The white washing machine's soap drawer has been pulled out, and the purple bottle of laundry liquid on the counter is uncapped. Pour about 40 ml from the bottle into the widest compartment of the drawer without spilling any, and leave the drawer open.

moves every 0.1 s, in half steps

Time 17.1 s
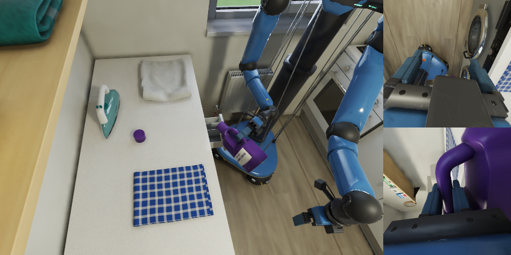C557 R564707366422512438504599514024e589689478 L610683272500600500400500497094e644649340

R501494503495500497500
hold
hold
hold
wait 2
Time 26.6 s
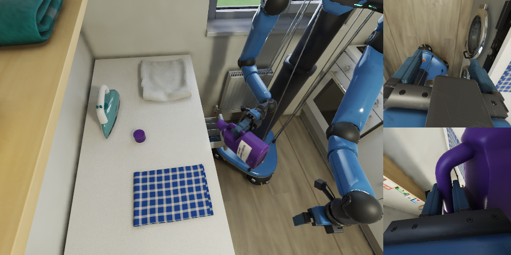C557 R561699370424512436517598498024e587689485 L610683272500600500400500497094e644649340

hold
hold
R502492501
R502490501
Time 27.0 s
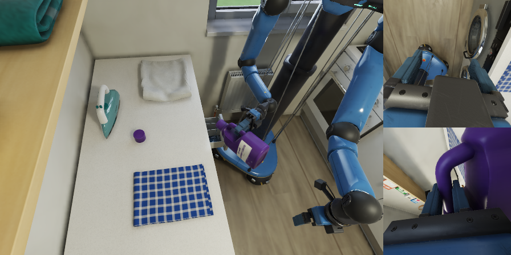C557 R561698370424512436517598498024e587689485 L610683272500600500400500497094e644649340

hold
hold
hold
hold
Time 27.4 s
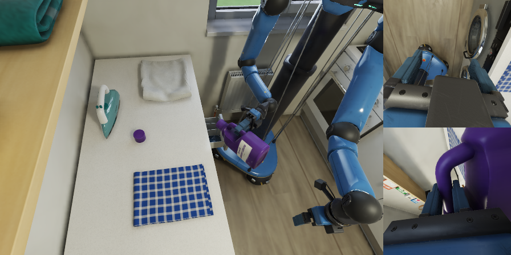C557 R561698370424512436517598498024e587689485 L610683272500600500400500497094e644649340

hold
R502494501
R502492501
R502490501
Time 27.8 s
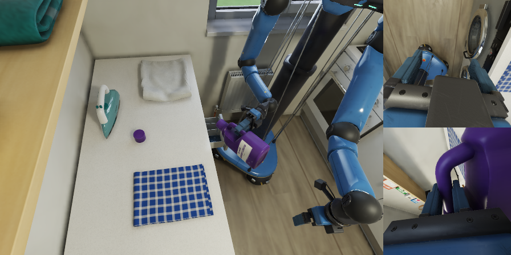C557 R561698370424512436517598498024e587689485 L610683272500600500400500497094e644649340

hold
hold
hold
hold
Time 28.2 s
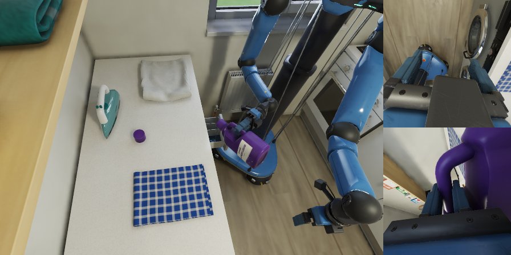C557 R561697369424512436517598498024e587689485 L610683272500600500400500497094e644649340

hold
R501492503
R501490503
hold
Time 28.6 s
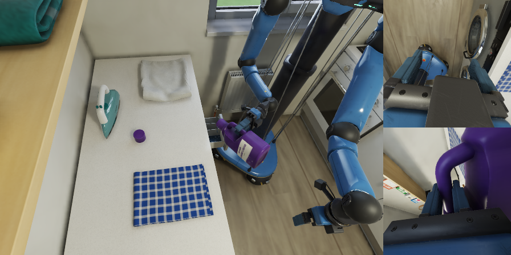C557 R561697370424512436517598498024e587689485 L610683272500600500400500497094e644649340

hold
hold
hold
R502494501
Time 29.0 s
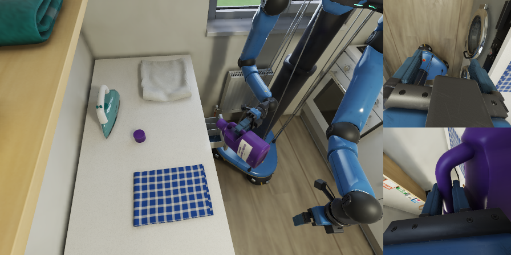C557 R561697370424512436517598498024e587689485 L610683272500600500400500497094e644649340

hold
R502492501
R502490501
hold
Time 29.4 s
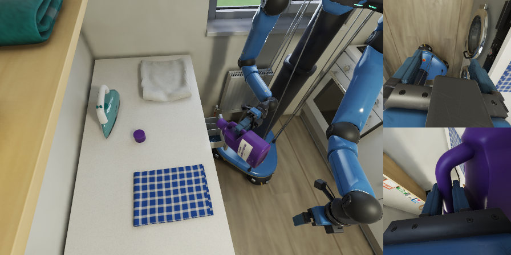C557 R561696370424512436517598497024e587689485 L610683272500600500400500497094e644649340

hold
hold
hold
hold
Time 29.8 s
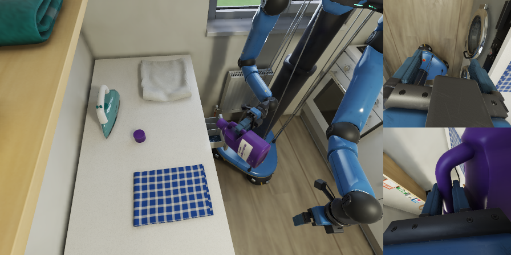C557 R561696369424512436517598497024e587689485 L610683272500600500400500497094e644649340

hold
R499492502496500498500
R498488504
R500490504496500498500
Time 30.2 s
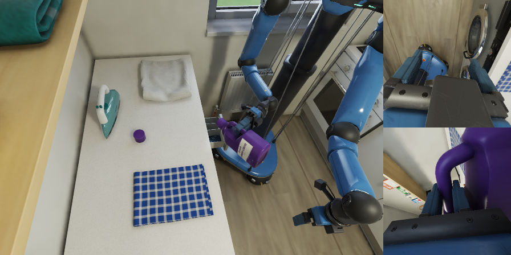C557 R561695370424512436518598497024e587689485 L610683272500600500400500497094e644649340

hold
hold
hold
hold
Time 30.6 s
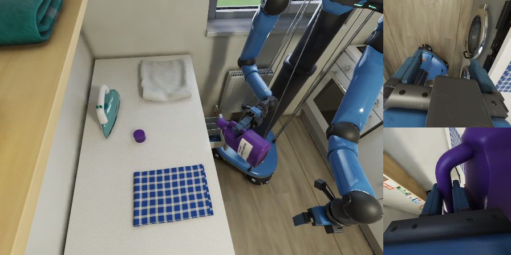C557 R561695370424512436518598497024e587688485 L610683272500600500400500497094e644649340

hold
R504500495501500503500
R508506493506500505500
R511512492508500506500
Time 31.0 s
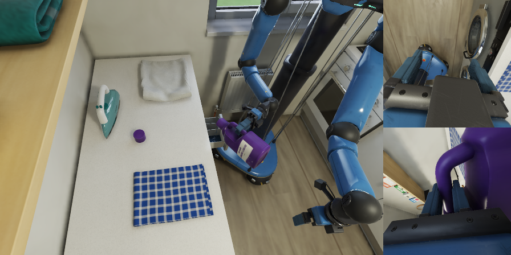C557 R562697369424512437514599501024e587689484 L610683272500600500400500497094e644649340

R511512490507500508500
R510512489509500509500
R509512491510500507500
R508510493508500506500
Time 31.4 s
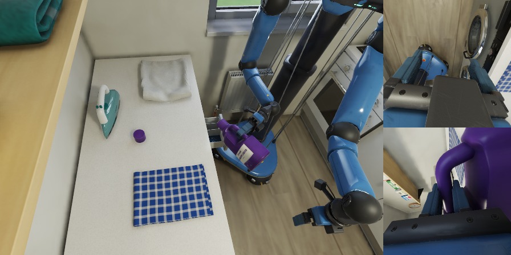C557 R564700366423512438508599510024e588689480 L610683272500600500400500497094e644649340

R507506495505500507500
R506504496505498504500
R505500498504498502500
hold
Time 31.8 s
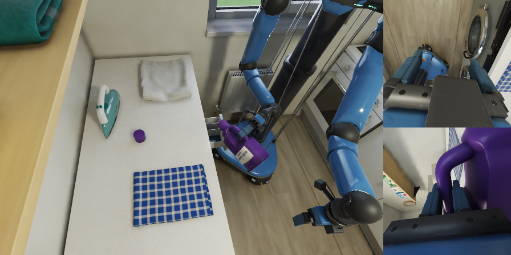C557 R565702365423512438503599515024e589689478 L610683272500600500400500497094e644649340

hold
hold
R502496501497502501500
hold
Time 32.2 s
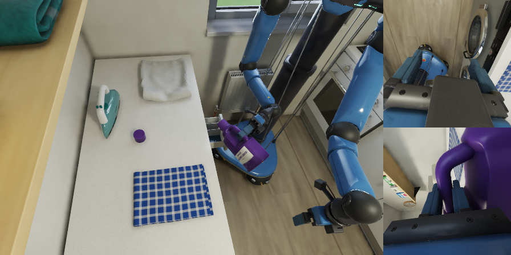C557 R565702365422512439503599516024e589689478 L610683272500600500400500497094e644649340

hold
hold
hold
hold
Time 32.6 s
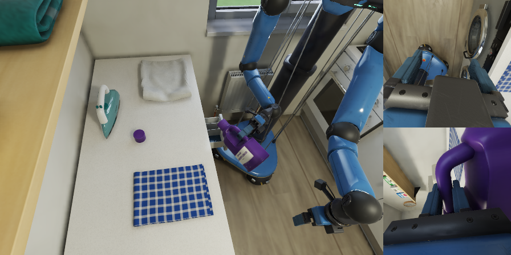C557 R565702365422512439503599515024e589689478 L610683272500600500400500497094e644649340

hold
R503496499503500504500
R506494496511500510500
R509492491517500515500
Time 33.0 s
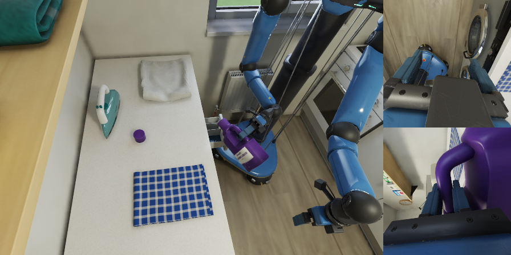C557 R566701364421512440497597523024e589689477 L610683272500600500400500497094e644649340

R510494489518500518500
R511494490520498518500
R511490490524498520500
R508482493525500521500
